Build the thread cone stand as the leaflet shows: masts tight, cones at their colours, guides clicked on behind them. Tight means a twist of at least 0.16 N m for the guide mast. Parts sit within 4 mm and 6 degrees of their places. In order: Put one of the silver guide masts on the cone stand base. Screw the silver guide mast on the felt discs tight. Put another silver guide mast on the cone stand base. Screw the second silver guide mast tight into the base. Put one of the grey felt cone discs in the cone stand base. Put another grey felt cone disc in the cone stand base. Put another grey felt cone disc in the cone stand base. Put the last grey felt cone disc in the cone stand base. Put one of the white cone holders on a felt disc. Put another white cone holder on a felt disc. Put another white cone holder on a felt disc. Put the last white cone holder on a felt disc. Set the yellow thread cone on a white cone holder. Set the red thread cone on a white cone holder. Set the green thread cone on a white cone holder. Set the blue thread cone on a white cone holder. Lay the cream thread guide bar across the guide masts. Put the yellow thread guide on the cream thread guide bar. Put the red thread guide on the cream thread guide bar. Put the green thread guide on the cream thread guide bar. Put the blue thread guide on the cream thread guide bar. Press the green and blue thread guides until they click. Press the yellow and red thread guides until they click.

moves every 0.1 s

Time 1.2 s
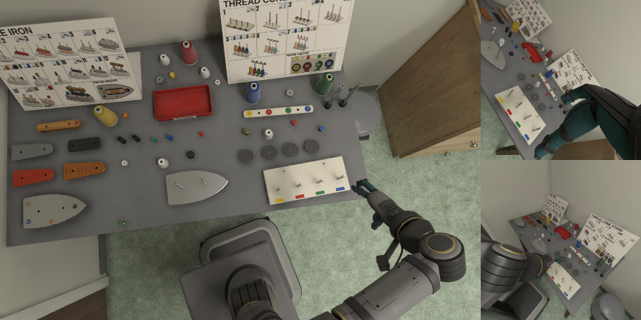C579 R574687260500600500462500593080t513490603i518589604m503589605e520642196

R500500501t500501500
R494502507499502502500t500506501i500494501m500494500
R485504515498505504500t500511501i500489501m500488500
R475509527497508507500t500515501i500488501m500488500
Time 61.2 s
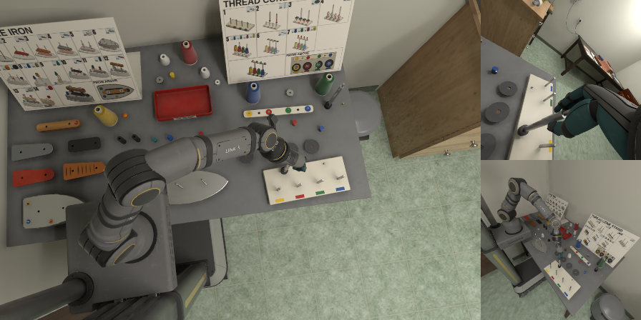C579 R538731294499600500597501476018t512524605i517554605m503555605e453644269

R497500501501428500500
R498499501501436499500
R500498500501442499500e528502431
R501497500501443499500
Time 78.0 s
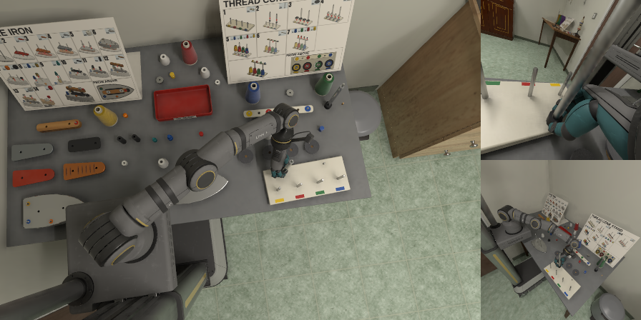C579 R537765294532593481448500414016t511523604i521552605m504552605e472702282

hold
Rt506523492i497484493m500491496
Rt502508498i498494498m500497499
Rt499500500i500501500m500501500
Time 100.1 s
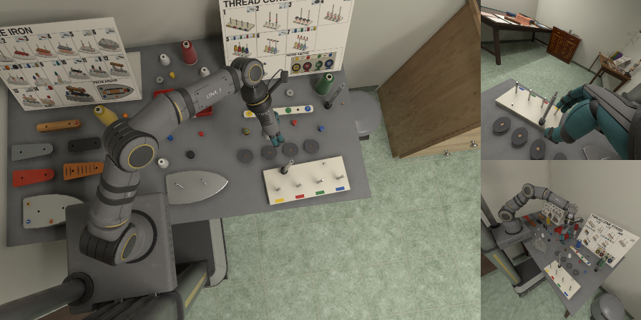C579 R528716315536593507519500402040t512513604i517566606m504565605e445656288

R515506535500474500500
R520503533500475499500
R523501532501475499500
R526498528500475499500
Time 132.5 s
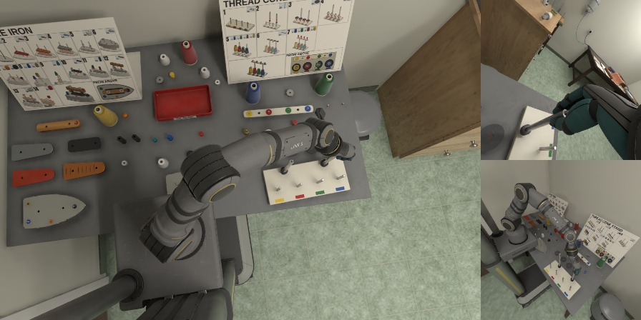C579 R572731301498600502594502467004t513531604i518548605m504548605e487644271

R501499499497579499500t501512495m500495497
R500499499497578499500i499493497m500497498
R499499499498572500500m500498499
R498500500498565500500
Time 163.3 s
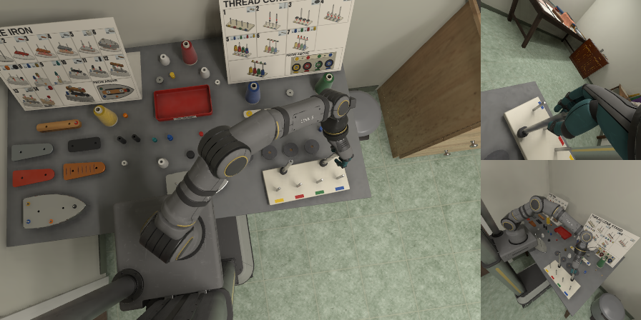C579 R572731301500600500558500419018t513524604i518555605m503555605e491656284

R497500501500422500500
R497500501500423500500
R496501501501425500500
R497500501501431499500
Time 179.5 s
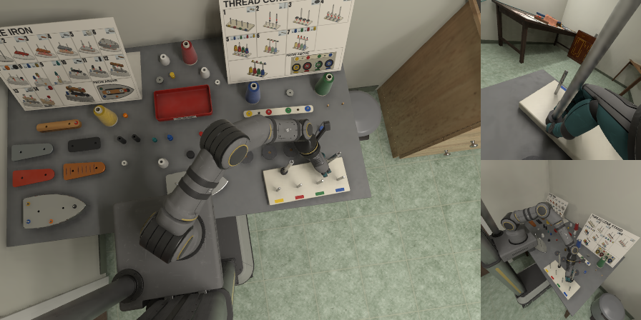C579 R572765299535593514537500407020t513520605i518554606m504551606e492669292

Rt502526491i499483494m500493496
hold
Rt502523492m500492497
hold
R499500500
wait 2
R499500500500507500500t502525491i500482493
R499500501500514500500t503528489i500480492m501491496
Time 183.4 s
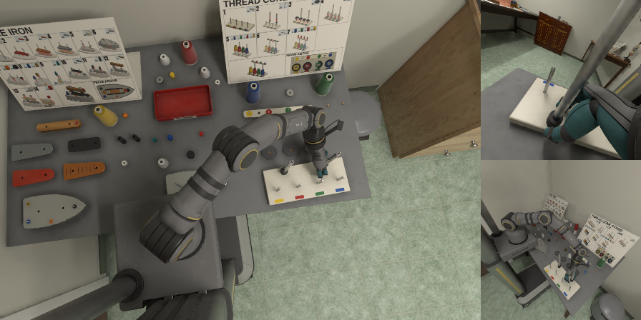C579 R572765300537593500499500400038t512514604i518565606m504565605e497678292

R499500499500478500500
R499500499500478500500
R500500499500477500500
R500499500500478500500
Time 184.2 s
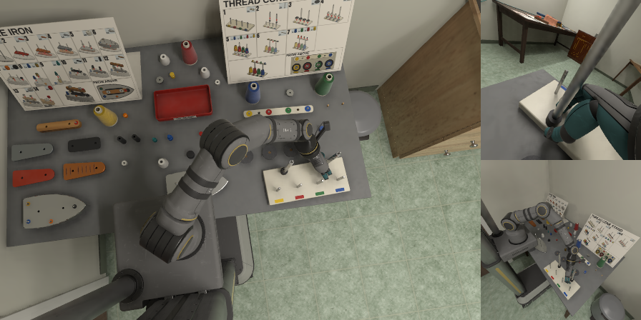C579 R571765299534593514537500407039t512514604i518565606m504565605e492669292

Rt500505500i500494500m500495500
hold
Rt500504500i500494500m500495500
Rt500504500i500494500m500495500
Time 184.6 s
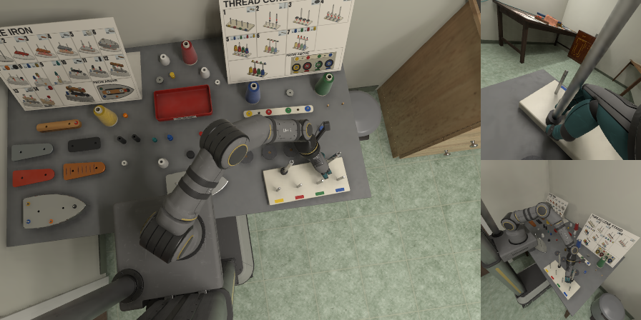C579 R572765299534593514537500407028t513518604i518559606m504560605e492669292

Rt500504500i500494500m500495500
Rt500504500i500494500m500495500
Rt500499500i500494500m500495500
Ri500499500m500495500
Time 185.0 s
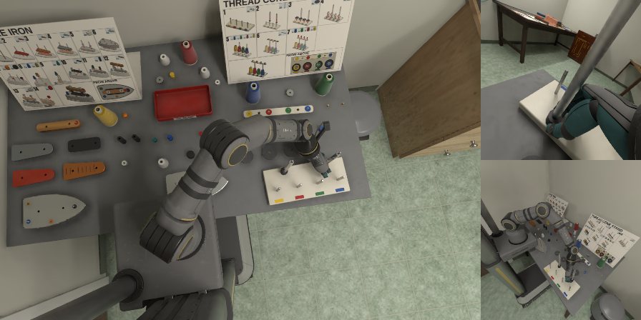C579 R572765299534593514537500407021t513520605i518554606m504554605e492669292

Rm500495500
Rm500495500
Rt501508499i499492498m500498499
Rt502520495i499484495m500495497
Rt503531489i499478491m500491495
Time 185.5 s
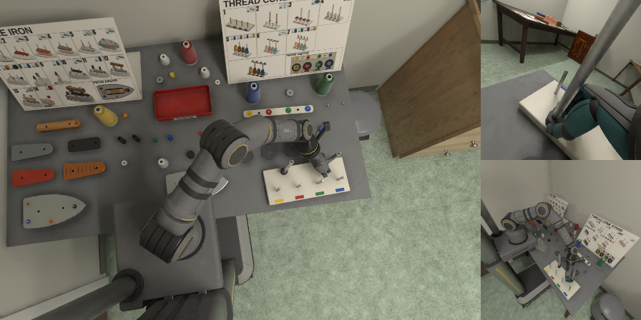C579 R572765299534593514537500407018t513520605i518552606m504550605e492669292

Rt502525491i499482493m500492496
R499500501500504500500t502524492
R499500502500510500500t503527490i502480492m501492496
R499500502500517500500t502522493i500483494m501493497
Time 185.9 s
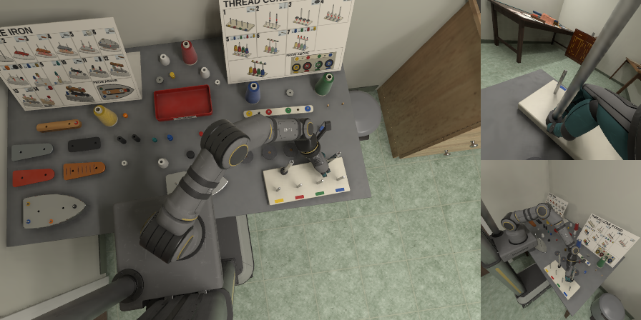C579 R572765299535593512532500405017t512521604i514552606m504550605e492669292

R499500502500521500500t502523492i500482493
R499500502500523500500t504526490i502479491m500491495
R500500502500523500500t505529488i500478490m500490495
R500500502500523500500t506530488i497477490m500489495
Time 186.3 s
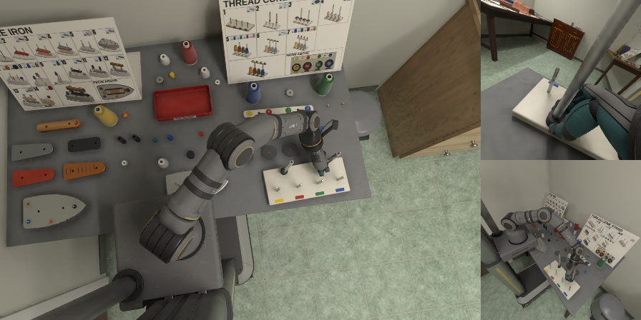C579 R571765300537593503507500400016t509523604i519552606m503551605e495675292

R500500502500522500500t507529488i495478490
R499500501500519500500t509526490i499479491
Rt510521493i497482492m500491495
Rt512523492m501490495
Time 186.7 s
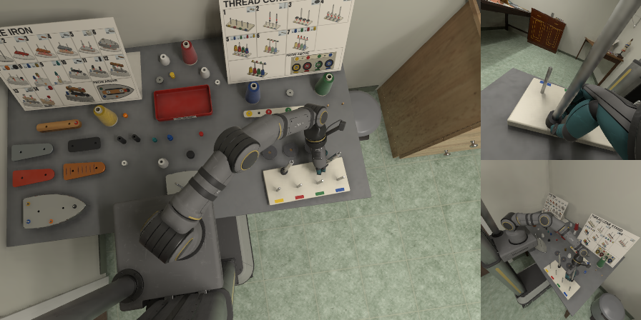C579 R571765300537593496488500401015t507523603i514552606m503549604e499681292

Rt512527490i503479491
Rt511530488i501477489m501491496
R502500501
Rt511529488
hold
R500500500500500500500
hold
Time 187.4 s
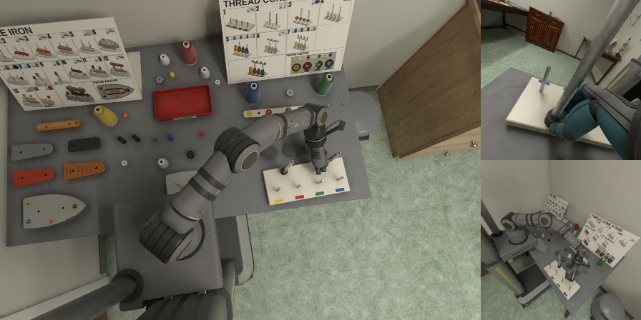C579 R571765300537593496487500401015t509523604i519552606m504549604e499682292

R501500500
Rt511529488
R500500500500500500500
hold
hold
Ri497476488m500494497
R500500500
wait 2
Rt511530487m500495498
hold
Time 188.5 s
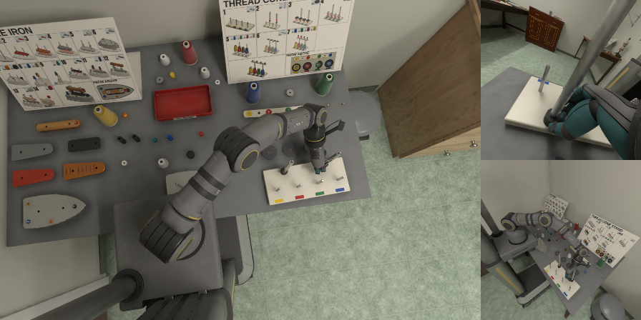C579 R570765300536593496487500401014t512523604i519552606m504547604e498681292

Rt506517495i498486495m500498499
Rt500502500i500499500m501500500
Rt500499500i500501500m500501500
Rt500498500i500501500m500502500
Rt500498500i500501500m500503500
Rt500498499i500502499m500504500
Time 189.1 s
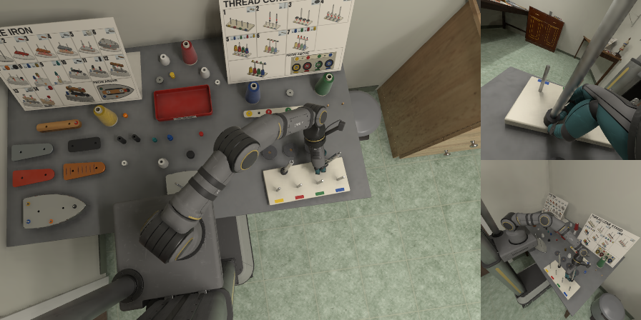C579 R570765300536593496487500401019t511520604i520554606m504549604e498681292

Rt501493500i500510499m500511501
Rt502490500i499512499m500514501
Rt502493501i499509500m500512501
Rt501498501i499504500
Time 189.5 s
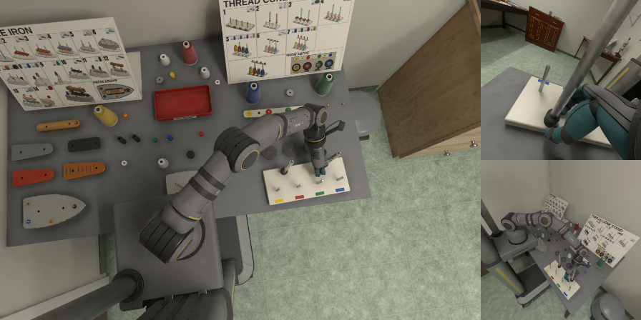C579 R570765300536593496487500401039t512512604i519565605m504562605e498681292

hold
Rt500502500i499500500
Rm500501500
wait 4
R500498501500500499500
hold
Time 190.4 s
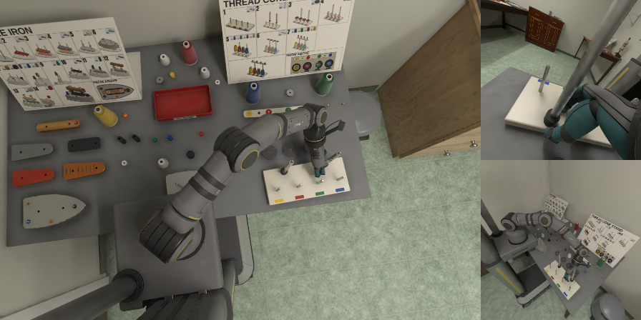C579 R570765300537593496487500401039t512513604i518565606m504565605e498681292

hold
hold
R499499500
hold
hold
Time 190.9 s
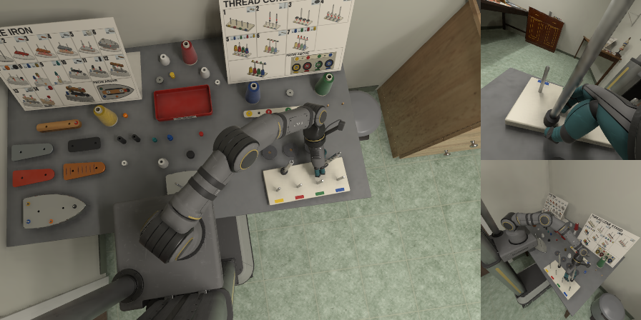C579 R570765300537593496487501401039t512513604i518565606m504565605e498681292

R503500500499493500500
R505501499499486500500
R506501499500480500500
R504500499500478500500
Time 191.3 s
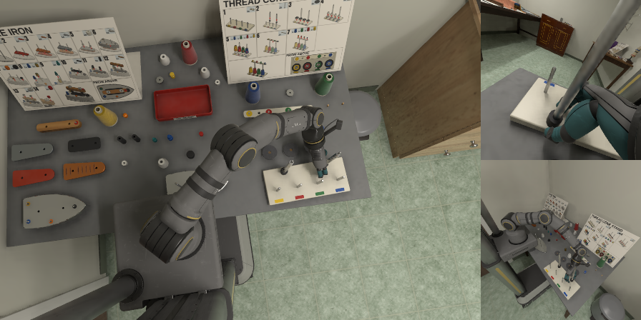C579 R572765300537593501502500400039t512513604i518565606m504565605e497679292

R503500498500477500500
R502499499500477500500
R501500499500477500500
R501500499500478500500
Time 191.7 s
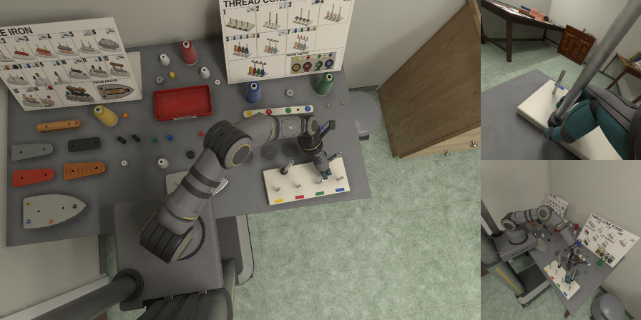C579 R573765300536593510527500404039t512513604i518565606m504565605e493673293

R500500499500484500500
hold
hold
Rt500503500i500497500m500498500
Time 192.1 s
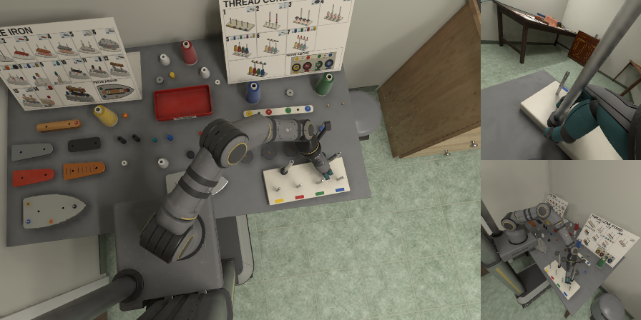C579 R572765300535593514537500407039t512513604i518565606m504565605e492670293

Rt500505500i500494500m500496500
Rm500496500
Rt500504500i500494500m500496500
Rt500504500i500494500m500496500
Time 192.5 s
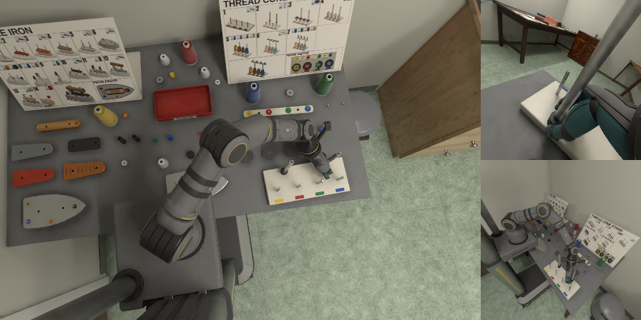C579 R573765300535593514537500407028t513518605i518558606m504560605e492670293

Rt500504500i500494500m500496500
Rt500499500i500494500m500496500
Rt500499500i500494500m500496501
Ri500494500m500496501
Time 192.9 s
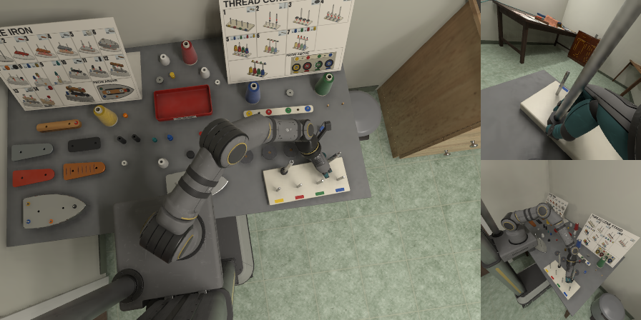C579 R573765300535593514537500407023t512518605i518552606m504556605e492670293

Ri500498500m500495500
R500500501m500494500
Ri500500499m500494500
Rt500504500i500496499m500499500
Rt501516497i499489497m500497498
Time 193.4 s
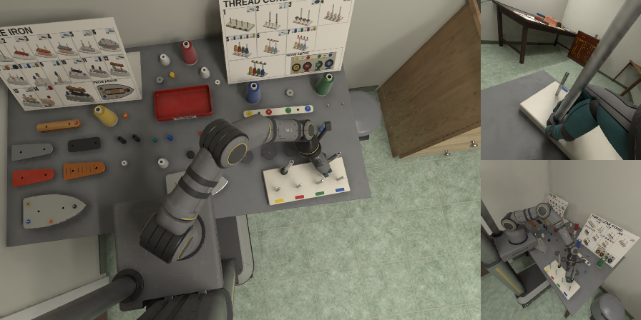C579 R573765299535593514537500407021t512517605i518551606m504551606e492670293

Rt503527492i499482493m500493496
Rt504533486i499477489m500489494
hold
Rt504532487i498476489m500487495
R499500500500501500500t504532487
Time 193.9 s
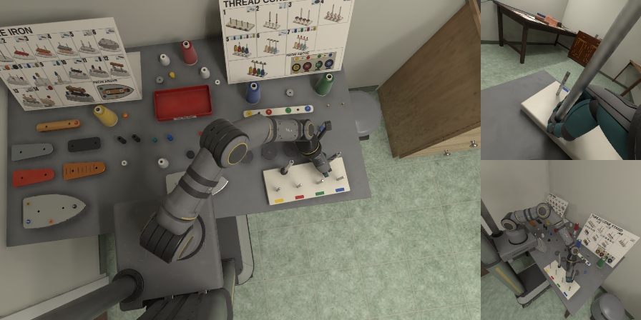C579 R573765300535593514537500407017t512521604i517549606m503551605e492670293

R499500501500507500500m501488495
R499500501500514500500
R499500501500520500500
R498500502500522500500
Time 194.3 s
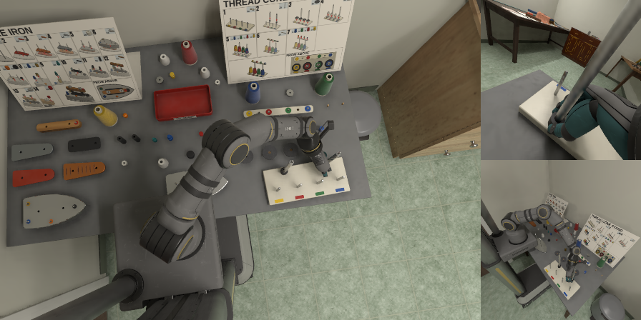C579 R573765300536593510527500404016t510521604i518548606m503551606e493672293

R498500502500523500500
R499500502500523500500
R499501502500523500500t509532487m501486493
R498501502500522500500
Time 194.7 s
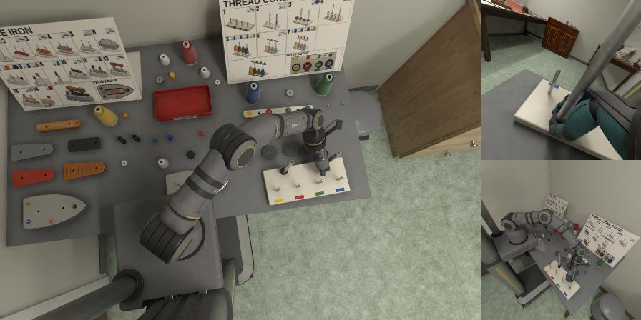C579 R573765300538593500502500400016t508521604i518547606m503552606e497679293

R498501502500516500500
Rt511532487i498479489
hold
R497500501
